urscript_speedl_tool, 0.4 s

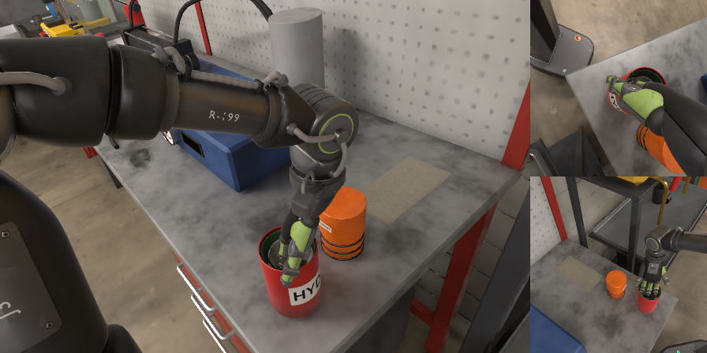R 33 401 300, 49 82 -31, -70 58 42, 32, tips 66 80 79, 32 124 95, 6 132 99, -20 124 96, -47 105 84. Camera 539, -9 62 78, 99 14 0

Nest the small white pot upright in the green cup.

speedl(in_tool([-0.002, 0.021, 0.032, 0.00, 0.00, 0.00]), a=5)
rq_move(163)
set_thumb([0.000, 0.000, 0.000])
set_index([0.003, -0.001, -0.004])
set_middle([0.000, 0.000, 0.000])
set_ring([-0.003, -0.001, -0.001])
set_little([0.000, 0.000, 0.000])
